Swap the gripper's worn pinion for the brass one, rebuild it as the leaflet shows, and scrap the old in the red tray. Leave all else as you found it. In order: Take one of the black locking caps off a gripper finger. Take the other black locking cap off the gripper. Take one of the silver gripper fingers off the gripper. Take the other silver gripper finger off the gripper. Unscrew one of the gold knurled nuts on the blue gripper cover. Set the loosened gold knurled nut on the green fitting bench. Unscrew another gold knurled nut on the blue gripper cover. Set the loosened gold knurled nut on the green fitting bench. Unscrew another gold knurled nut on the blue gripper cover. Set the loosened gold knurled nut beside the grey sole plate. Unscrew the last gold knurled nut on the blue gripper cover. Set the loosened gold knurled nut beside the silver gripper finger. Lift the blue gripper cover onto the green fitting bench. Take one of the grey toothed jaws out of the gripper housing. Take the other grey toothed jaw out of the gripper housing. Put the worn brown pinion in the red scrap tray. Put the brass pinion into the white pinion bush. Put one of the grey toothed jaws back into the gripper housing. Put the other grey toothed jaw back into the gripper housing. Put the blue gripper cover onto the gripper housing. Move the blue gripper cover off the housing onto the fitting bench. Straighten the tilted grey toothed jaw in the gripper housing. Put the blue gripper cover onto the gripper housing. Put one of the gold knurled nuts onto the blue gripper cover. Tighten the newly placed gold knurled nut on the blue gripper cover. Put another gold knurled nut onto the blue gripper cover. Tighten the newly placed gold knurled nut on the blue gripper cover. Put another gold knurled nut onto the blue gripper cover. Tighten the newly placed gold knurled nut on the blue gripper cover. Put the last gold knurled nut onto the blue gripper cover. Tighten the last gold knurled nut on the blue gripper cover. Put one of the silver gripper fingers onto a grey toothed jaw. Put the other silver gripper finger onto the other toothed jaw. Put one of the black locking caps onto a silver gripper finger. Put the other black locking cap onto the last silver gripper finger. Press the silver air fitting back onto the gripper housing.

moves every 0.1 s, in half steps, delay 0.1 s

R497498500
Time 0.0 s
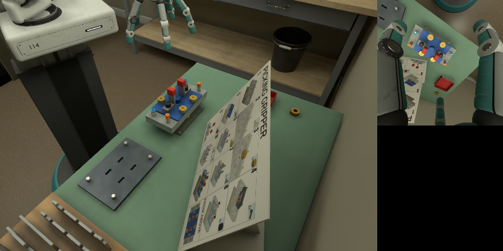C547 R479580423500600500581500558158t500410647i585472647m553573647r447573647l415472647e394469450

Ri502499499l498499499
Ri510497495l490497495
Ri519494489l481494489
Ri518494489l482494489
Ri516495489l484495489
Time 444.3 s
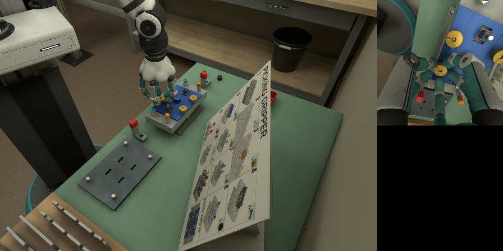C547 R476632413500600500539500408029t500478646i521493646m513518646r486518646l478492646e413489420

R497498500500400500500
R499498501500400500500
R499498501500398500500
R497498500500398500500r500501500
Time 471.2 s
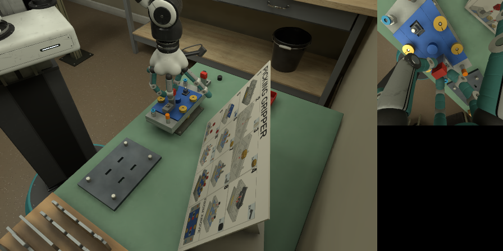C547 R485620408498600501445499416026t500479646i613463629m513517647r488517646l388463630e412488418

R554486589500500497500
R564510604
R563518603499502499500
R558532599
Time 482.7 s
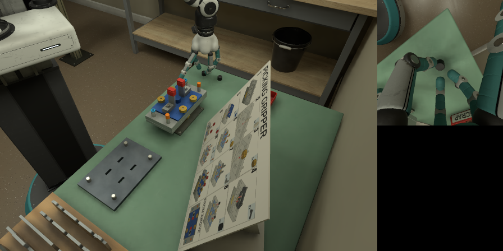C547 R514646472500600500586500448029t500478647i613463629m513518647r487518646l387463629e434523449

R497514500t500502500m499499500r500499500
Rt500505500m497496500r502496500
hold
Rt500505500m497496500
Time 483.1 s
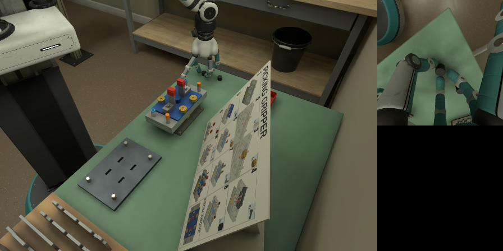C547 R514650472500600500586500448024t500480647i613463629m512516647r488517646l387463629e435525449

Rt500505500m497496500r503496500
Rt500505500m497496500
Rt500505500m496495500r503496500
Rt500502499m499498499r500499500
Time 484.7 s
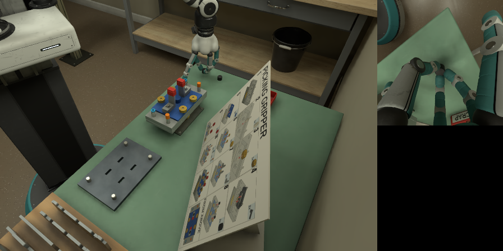C547 R513645471500600500586500448012t500487646i596469642m508512646r491512646l405469642e434522448

R467416436i496502502l504502502
R464410428
R462410421i497501501l503501501
R459416418
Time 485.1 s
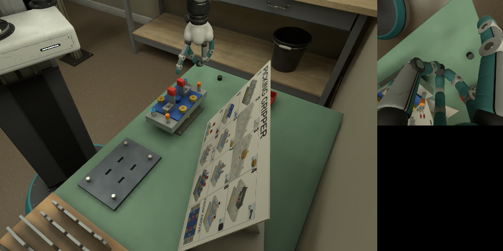C547 R507626456501600500586500448012t500487646i591471644m508512646r491512646l409471644e426505441

R455430408
R452446400
R449468394
R447484390
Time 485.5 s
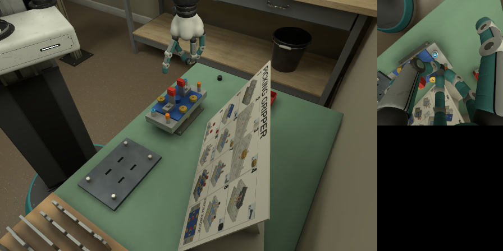C547 R497612435501600501586500448012t500487646i589471645m508512646r491512646l411471645e415491431

R446492388
R446496391
R452502402
R461506422
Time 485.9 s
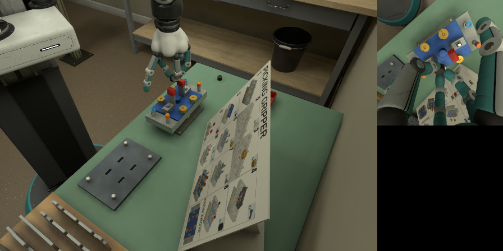C547 R486611411500600501586500448012t500487646i589471645m508512646r491512646l411471645e407484421

R476514453
R488520481
R494514495
hold
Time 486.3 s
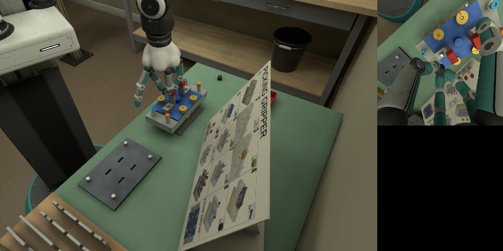C547 R482615402500600500586500448012t500487646i589471645m508512646r491512646l411471645e406484416

R497498500
hold
R499502501t500520486m490483487r512485488
R497514503t500522485m488481486r513484487
R497526503499500501500t500523484
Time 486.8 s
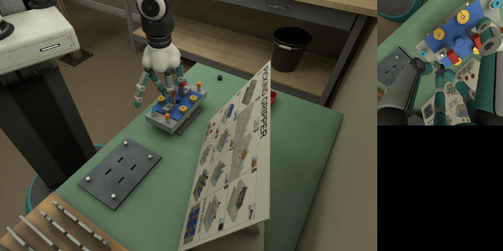C547 R482615402500600500586500448012t500487646i589471645m508512646r491512646l411471645e407485416

R499536504
R500542506499500501500
R500534506
R500522506
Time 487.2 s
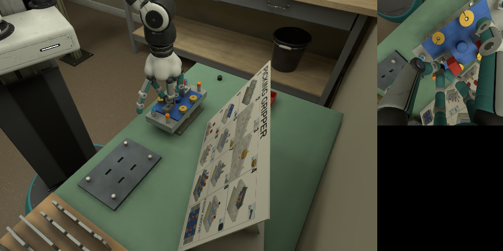C547 R482624403498600499586501448012t500487646i589471645m509512646r492512646l411471645e412489415

R499512504
R497510503
R499508501
R497506500
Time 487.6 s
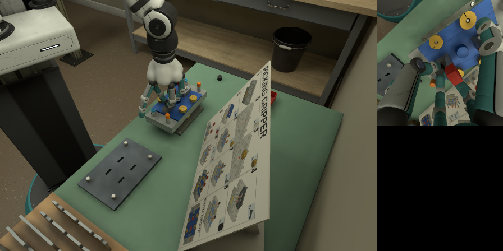C547 R482627403498600499586501448012t500487646i589471645m509512646r492512646l411471645e414491415

R497502500
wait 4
R497500503
hold
R496498502
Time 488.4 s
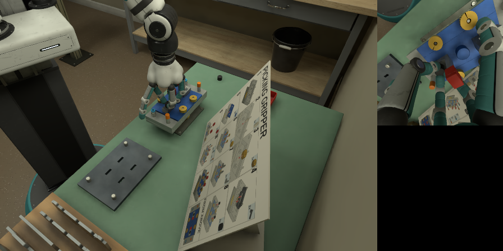C547 R482629403498600499586501448012t500487646i589471645m509512646r491512646l411471645e415491415

hold
Rm487481485r513483486
Rt500526481m485478482r515480483
R496502502t500531475m482474477r518476478
R496506502t500532474m482474476
R497510500r518476478
R497512500m482473476
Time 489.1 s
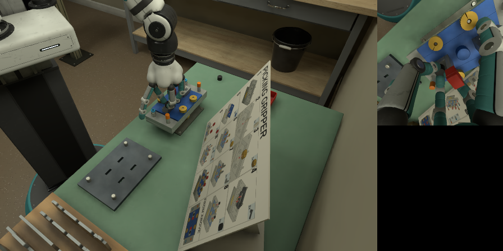C547 R482629403499600499586501448011t500487645i589471645m508511646r492512645l411471645e415491415

R496512502
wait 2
R496506502
R496500502
R496496502
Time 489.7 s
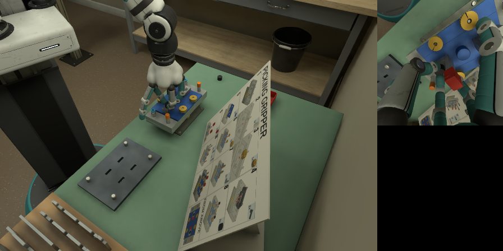C547 R482629403499600499586500448011t500487645i589471645m508511646r492512645l411471645e415492415

R496492502
hold
hold
hold
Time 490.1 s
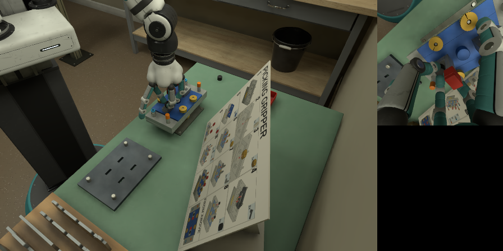C547 R482629404498600499586501448011t500487645i589471645m508511646r492512645l411471645e415491415

R499496501
hold
R499498504
R499500504t500525482m485479483r514481484
Rt500509495m495492495r505493496
Rt500499500m501500500r500501500
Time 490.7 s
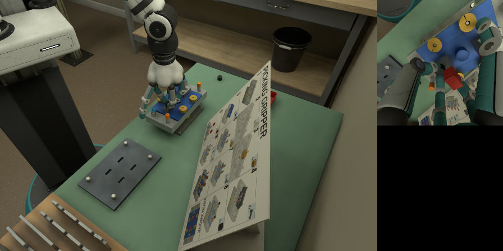C547 R482629404499600499586501448012t500487646i589471645m509512646r491512646l411471645e415491416

hold
Rt500500499m500500499r500501499
Rt500500499m500500499r500500499
Rt500498499m502502499r499502499
Rt500495500i508497496m504504500r497504500l492497496
Rt500494500i513496492m504505500r496505501l487496492
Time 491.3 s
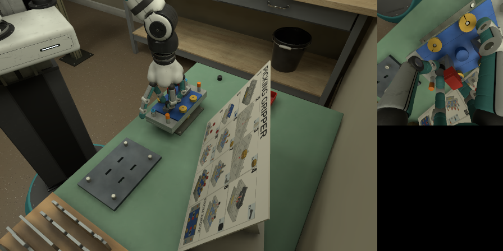C547 R482629404498600499586501448017t500484646i589471645m510514646r490514645l411471645e415491416

Rt500496501i513496492r497503501l487496492
Ri513496491m503503501r499501501l487496491
Ri509497493m501501501l491497493
Ri507498495m499499500l493498495
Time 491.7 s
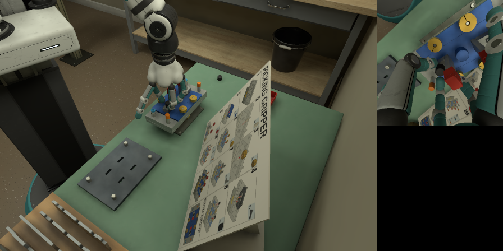C547 R482629404498600499586501448028t500479646i602467637m513518646r487518646l398467637e415491416

Ri505498496l495498496
hold
R497496500i504499497l496499497
R494484497
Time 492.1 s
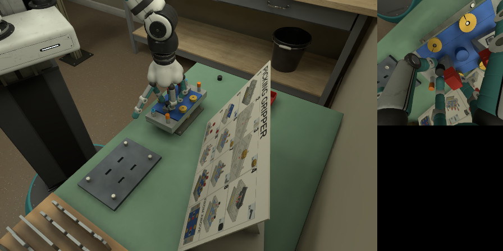C547 R482629404498600499586501448027t500479646i610464631m513518646r487518646l390464631e415491416

R491468495t500499500m501501500
R494448495
R499432501
R519432526500502500500
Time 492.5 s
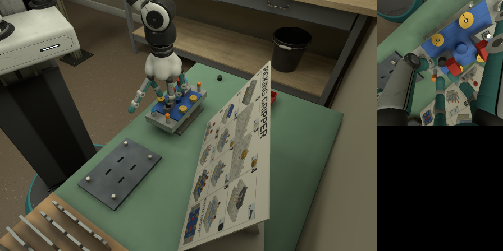C547 R482621403499600499586501448028t500478647i613463629m513518646r487518646l387463629e411488416

R541444555
R558462576500502500500
R565476586501502499500
R568488588501504499500
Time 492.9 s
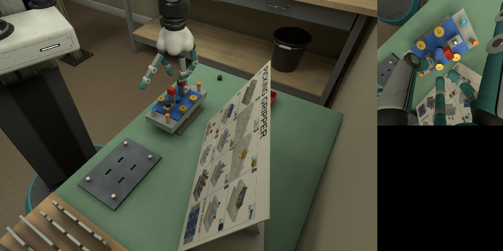C547 R492610416499600499585501447029t500478647i613463629m514519646r487518646l387464629e410486421

R568498588
R566512590501502499500
R565526589501502499500
R562540583501504499500
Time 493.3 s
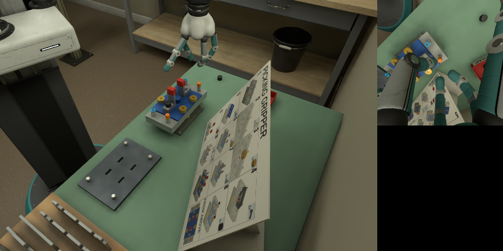C547 R508612436499600499584501445029t500478647i613464629m514519646r487518646l387464629e419495429

R560552579
R555560573
R552566568503502497500
R543560557
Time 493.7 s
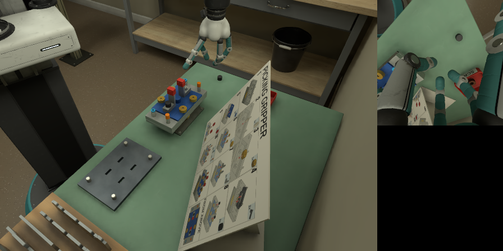C547 R521624454499600500583501444029t500478647i613464629m514519646r487518646l387464629e431511438

R534548546500502497500
R524532533
R513520521
R506508508
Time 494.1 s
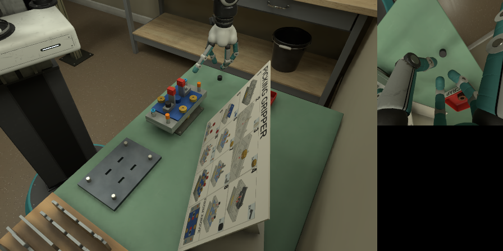C547 R528633463499600500582501442029t500478647i613464629m514519646r487518646l387464629e437527443

hold
hold
hold
R497510500
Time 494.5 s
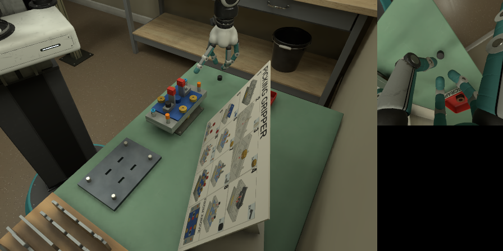C547 R529635464500600500582500443029t500478647i613464629m514519646r487518646l387464629e438529444

R497526503
R497542503
R497548503
R496544502
